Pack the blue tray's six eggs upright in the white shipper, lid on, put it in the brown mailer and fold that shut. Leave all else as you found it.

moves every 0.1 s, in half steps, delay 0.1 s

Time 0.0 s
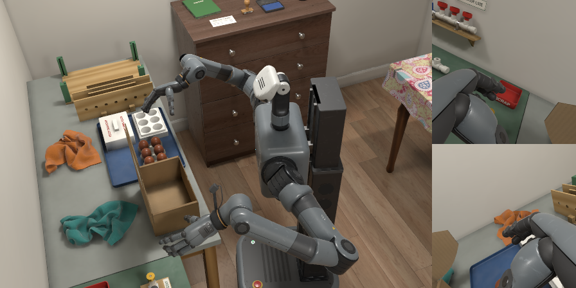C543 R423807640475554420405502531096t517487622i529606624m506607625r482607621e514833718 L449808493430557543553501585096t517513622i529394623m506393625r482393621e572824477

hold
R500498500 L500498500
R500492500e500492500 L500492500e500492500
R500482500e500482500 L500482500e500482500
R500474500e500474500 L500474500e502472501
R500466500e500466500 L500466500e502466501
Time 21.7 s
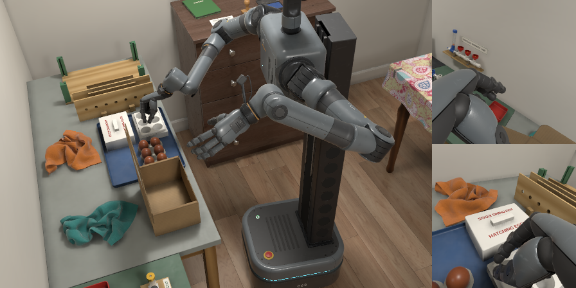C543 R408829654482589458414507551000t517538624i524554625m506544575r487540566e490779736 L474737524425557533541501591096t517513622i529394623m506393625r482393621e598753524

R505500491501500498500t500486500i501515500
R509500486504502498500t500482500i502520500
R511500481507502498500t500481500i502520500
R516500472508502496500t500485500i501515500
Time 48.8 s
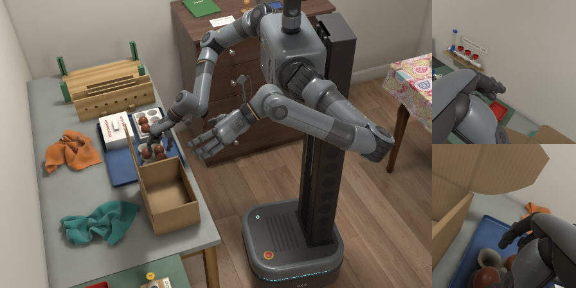C543 R423836616489597479403485482034t517511624i527581625m506543575r487541567e479782717 L474737524425557533541501591096t517513622i529394623m506393625r482393621e598753524

hold
R503510503
R505522504
R503532503
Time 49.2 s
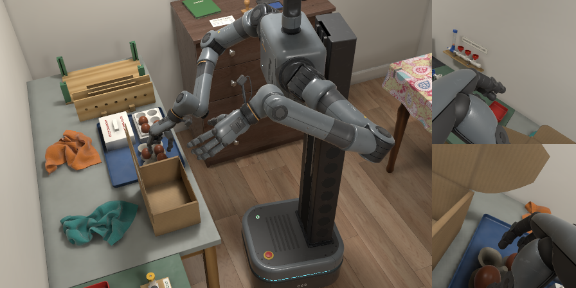C543 R423837617489597479403485482034t517511624i527581625m506543575r487541567e479782718 L474737524425557533541501591096t517513622i529394623m506393625r482393621e598753524

R502536501
R500532500
R500526500
R502514501
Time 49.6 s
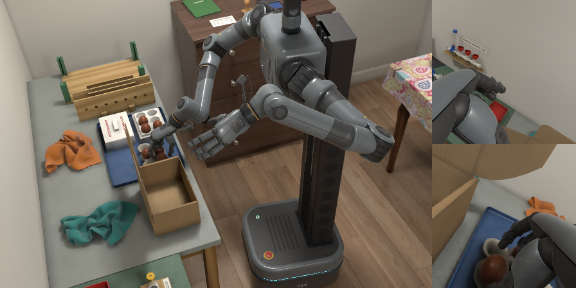C543 R423844617489597479403485482034t517511624i527581625m506543575r487541567e481785716 L474737524425557533541501591096t517513622i529394623m506393625r482393621e598753524

R502504501
hold
hold
Rt500505500i500495500
hold
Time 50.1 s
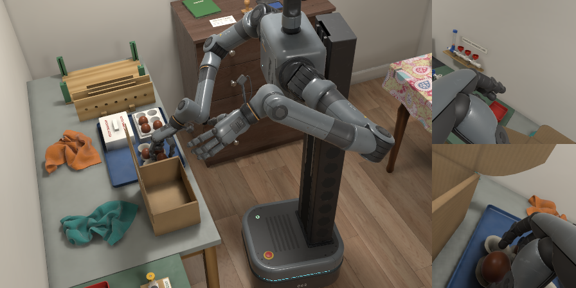C543 R424846617489597479403485482034t517511624i527581625m506543575r487541567e482786716 L474737524425557533541501591096t517513622i529394624m506393625r482393621e598753524

R500500500i500495500
Rt500504500i500495500
Ri500495500
Rt500504500i500495500
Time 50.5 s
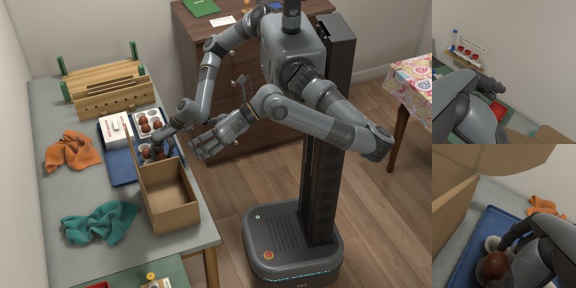C543 R424846617489597479403485482025t517517624i526574625m506543575r487541567e482786716 L474737524425557533541501591096t517513622i529394623m506393625r482393621e598753524

Rt500504500i500495500
Rt500504500i500499500
Rt500503499i500496499
Rt501506499i500492498m500500498r500500498
Rt501510498i499489497m500500497r500500497
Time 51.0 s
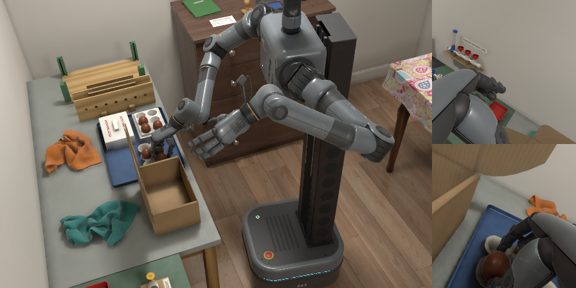C543 R424846617489597479403485482022t517519624i526571625m506543575r487541567e482786716 L474737524425557533541501591096t517513622i529394623m506393625r482393621e598753524

hold
R500492500t501511499i499489498m500500497r500500497
R500478500i499490498m500500497r500500497e491486505
R499458502m500500497
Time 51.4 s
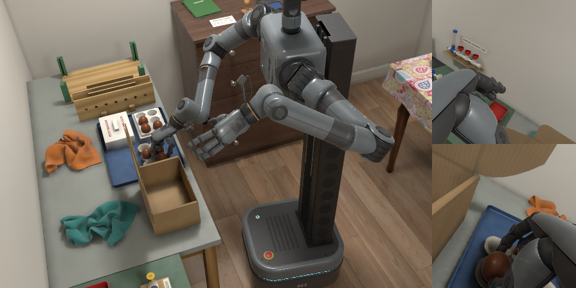C543 R424844617489597479403485482021t516519623i526570625m506544571r487541563e482786716 L474737524425557533541501591096t517513622i529394623m506393625r482393621e598753524

R500442503m500500497r500500497
R497438519500506500500
R493446546500514500500m500500497r500500497e500474534
R488464571498522499500e511478546
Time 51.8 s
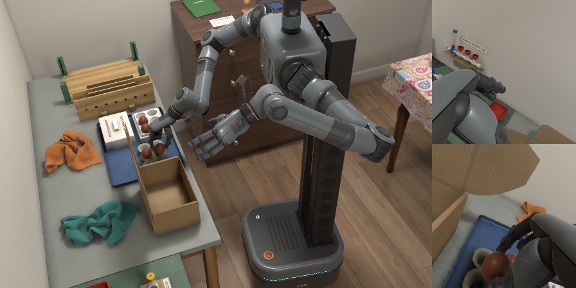C543 R423832620488597479402485485021t516519624i526570625m506544568r487541560e480781719 L474737524425557534541501591096t517513622i529394623m506393625r482393621e599753524

R484482588500526500500t503510498m500500497r500501498e521484549
R484494597500528500500e527486549
R483496595500530500500e528486547
R483496595500530500500m500501498r500501499e528484544
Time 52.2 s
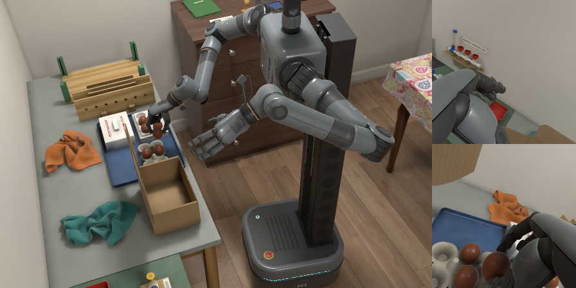C543 R419829639485597481401485506021t517519624i526570625m506544565r487542557e484777730 L474737524425557534541501591096t517513622i529394623m506393625r482393621e598753524

R483496595500530500500e528482542
R482496597500530500500e528480539
R484498597500530500500e526480535
R485498592503528500500e524482531
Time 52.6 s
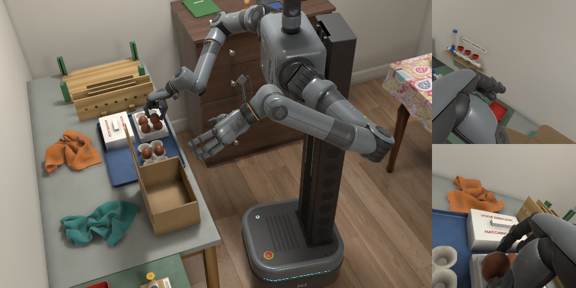C543 R415828661481597485405486528021t517519624i526570625m506545563r486542557e490773740 L474737524425557534541501591096t517513622i529394623m506393625r482393621e598753524

R483500585503526500500e521482525
R487506565500522500500e516490516
R493514536500518500500e506504502
R498514514500510500500e500506497
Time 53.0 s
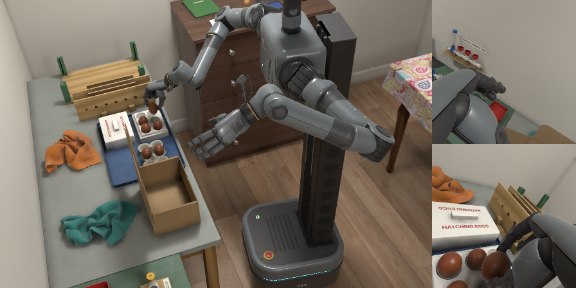C543 R412829678479597489412486545021t517519624i526570625m506545563r486542557e495769745 L474737524425557533541501591096t517513622i529394623m506393625r482393621e598753524

R500508503
hold
hold
R500498500
hold
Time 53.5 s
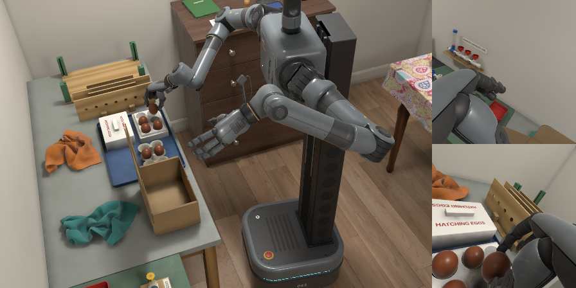C543 R412830678478597490413486547021t517519624i526570625m506545563r486542557e495770745 L474737524425557533541501591096t517513622i529394623m506393625r482393621e598753524

hold
R498498499
hold
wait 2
R500510500
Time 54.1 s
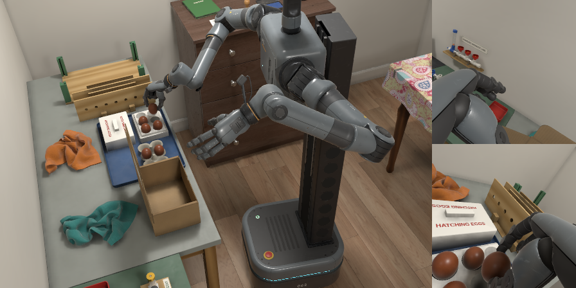C543 R412830678478597490413486547021t517519624i526570625m506545563r486542557e495770745 L474737524425557533541501591096t517513622i529394623m506393625r482393621e598753524

R500524500
R498534499
R498538499
R500536500
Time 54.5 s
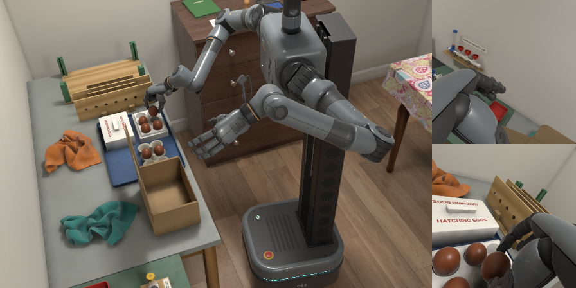C543 R412835678478597490413486547021t517519624i526570625m506545563r486542557e495773744 L474737524425557533541501591096t517513622i529394623m506393625r482393621e598753524

R500530500
R500526500
R500520500
R502512501
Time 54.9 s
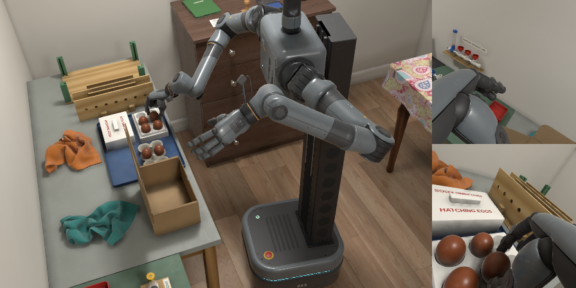C543 R412842678478597490413486547021t517519624i526570625m506545563r486542557e496776742 L474737524425557533541501591096t517513622i529394623m506393625r482393621e598753524

hold
hold
hold
Rt501505499i500495499
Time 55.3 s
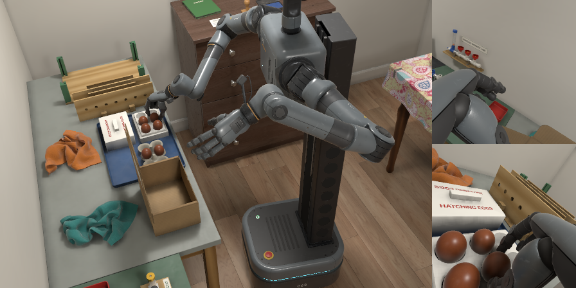C543 R412844678478597490413486547021t517519623i526570625m506545563r486542557e496777742 L474737524425557533541501591096t517513622i529394623m506393625r482393621e598753524

Rt499500500i500499500
Rt500499500i500501500
Rt500499500i500502500
Rt501498500i500502500
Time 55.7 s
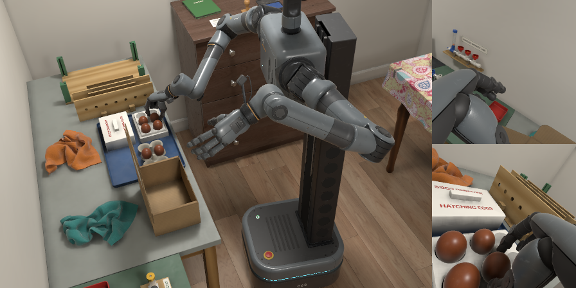C543 R412843678478597490413486547023t516518624i526571625m506545563r486542557e496777742 L474737524425557533541501591096t517513622i529394623m506393625r482393621e598753524

Rt500497500i500504500m500500501
Rt500493500i501509500m500499505r500499505
Rt500495500m500498507
Rm500499508r500499505
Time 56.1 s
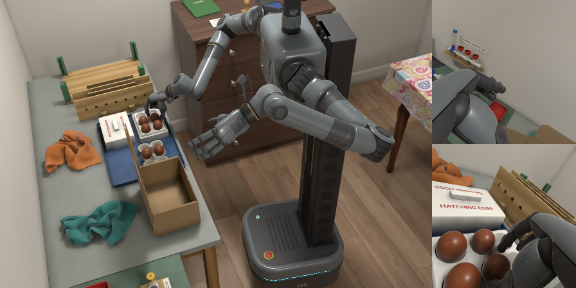C543 R412843678478597490413486547028t516515624i526575625m506544564r487542557e496777742 L474737524425557533541501591096t517513622i529394623m506393625r482393621e598753524

Rm500500506r500499505
Rm500501505r500499505
hold
R500492500
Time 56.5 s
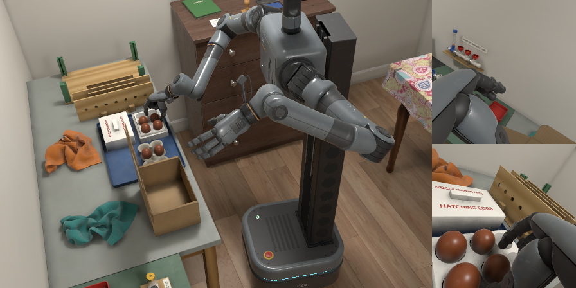C543 R412843678478597490413486547034t517511624i527581625m506543573r487540565e496777742 L474737524425557533541501591096t517513622i529394623m506393625r482393621e598753524

R500476500r500500501
R501454493499502502500e491478508
R503432484497506500500
R507440464490514499500
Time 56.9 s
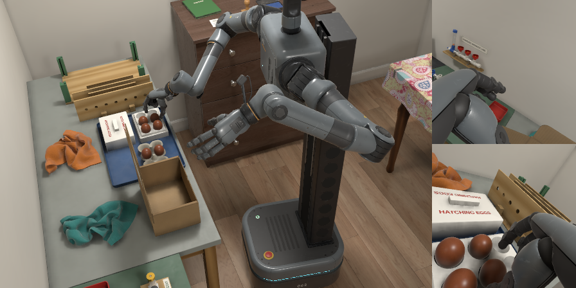C543 R412838677478597489413485548034t516511623i527581625m506544575r487540567e495774743 L474737524425557533541501591096t517513622i529394623m506393625r482393621e598753524

R511474437483522499500
R516498419480528499500
R515504413477530499500e476552433
R517506415477530499500e478546430
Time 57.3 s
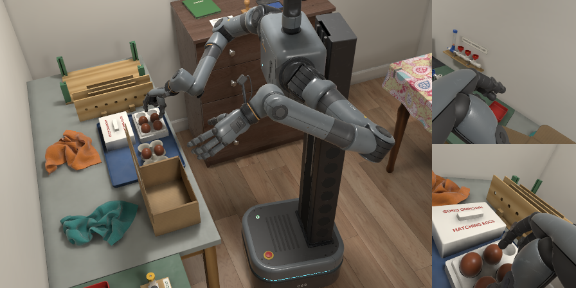C543 R414830665476595482422492562034t516511623i527581625m506544575r487540567e491780736 L474737524425557533541501591096t517513622i529394623m506393625r482393621e598753524

R518506416479530500500e483546426
R518506416479530500500e487544422
R517506415477530499500e491538420
R516506419477528499500e496532421
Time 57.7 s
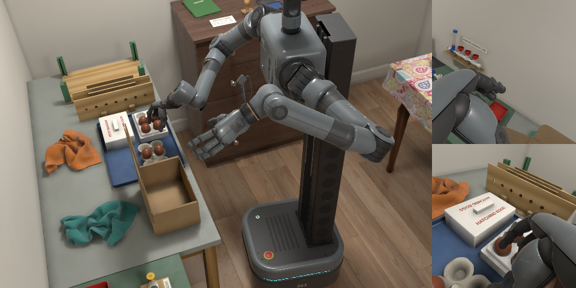C543 R418832645471592472439504579034t516511623i527581625m506544575r487540567e487790719 L474737524425557533541501591096t517513622i529394623m506393625r482393621e598753524

R515508426480528499500e501528428
R511514447484524500500e505522444
R506522474487516500500e509514471
R504520493492508501500
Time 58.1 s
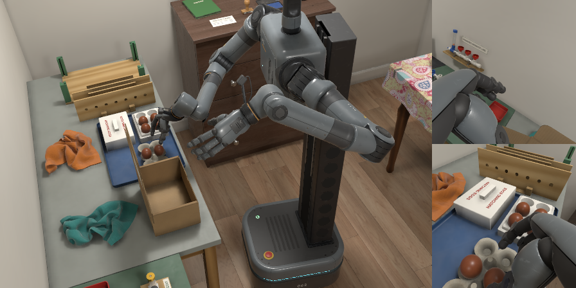C543 R420833629465587466456517588034t517511623i527581625m506544575r487540567e487796704 L474737524425557533541501591096t517513622i529394623m506393625r482393621e598753524

R502510501
hold
hold
hold
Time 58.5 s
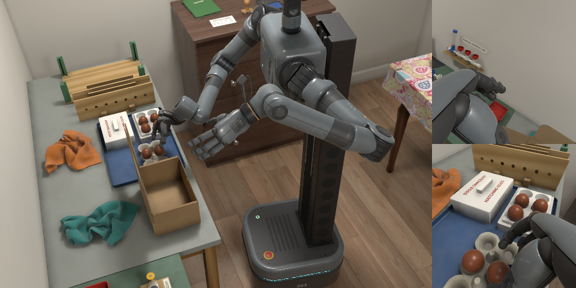C543 R421836629463586464460520589034t517511623i527581625m506544575r487540567e489797703 L474737524425557533541501591096t517513622i529394623m506393625r482393621e598753524

R500510500
R499522502
R499532502
R500534500
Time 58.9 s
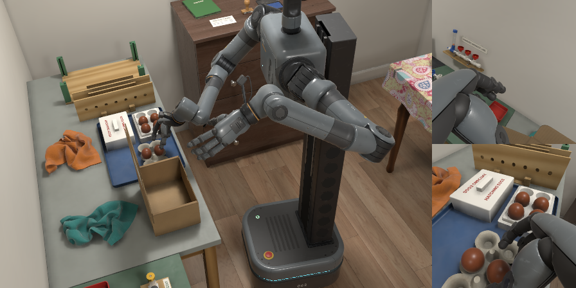C543 R421838629463586464460520589034t517511623i527581625m506544575r487540567e489798703 L474737524425557533541501591096t517513622i529394623m506393625r482393621e598753524

R500532500
R500526500
R499514502
hold
